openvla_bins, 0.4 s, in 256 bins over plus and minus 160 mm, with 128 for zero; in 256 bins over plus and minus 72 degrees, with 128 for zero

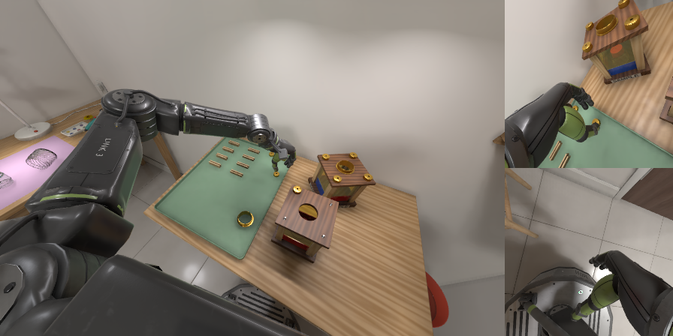R 268 847 554, -37 13 92, 51 85 9, 96, tips 15 -12 123, 21 106 124, 4 106 125, -13 107 122, -28 104 102. L 114 -7 645, 0 68 74, -87 36 -33, 36, tips 15 -21 124, 24 -72 125, 7 -72 125, -10 -40 66, -21 -38 59. Base. Head 19 48. Camera 1424, 0 -67 -74

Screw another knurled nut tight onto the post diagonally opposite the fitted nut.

128 128 128 128 128 128 255 128 128 128 128 128 128 128 128 128 128 128 128 128 128 128 123 130 155 128 108 106 95 128 128 128 128 128 128 128 128 128 128 128 128 128 128 128 128 128 128 128 128
